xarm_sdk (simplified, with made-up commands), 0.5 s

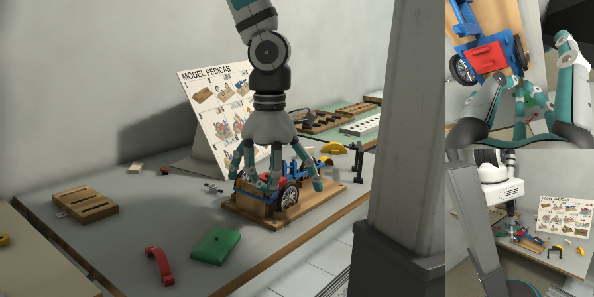R 190 149 84, -7 1 -100, -66 75 5, 5, tips 0 -9 145, 89 -29 145, 7 10 146, -6 9 145, -89 -29 145. Base. Camera -407 510 388, 87 -38 -31, -41 -91 0
arm.set_servo_cartesian([190.1, 149.0, 84.1, 177.1, -2.5, -138.7])
arm.set_gripper_position(29)
arm.move_thumb(0.0, -9.4, 144.9)
arm.move_index(89.2, -29.0, 145.2)
arm.move_middle(7.3, 9.7, 146.0)
arm.move_ring(-5.8, 8.8, 145.4)
arm.move_little(-88.6, -29.3, 144.7)
base.move(0.0, 0.0, 0.0)

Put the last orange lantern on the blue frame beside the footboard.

arm.set_servo_cartesian([190.8, 148.7, 78.2, 177.1, -2.4, -138.7])
arm.set_gripper_position(158)
arm.move_thumb(1.0, 20.6, 119.8)
arm.move_index(89.1, -29.1, 145.3)
arm.move_middle(-15.7, -20.3, 112.0)
arm.move_ring(15.7, -16.1, 117.7)
arm.move_little(-88.7, -29.4, 144.6)
base.move(0.0, -0.2, 0.0)
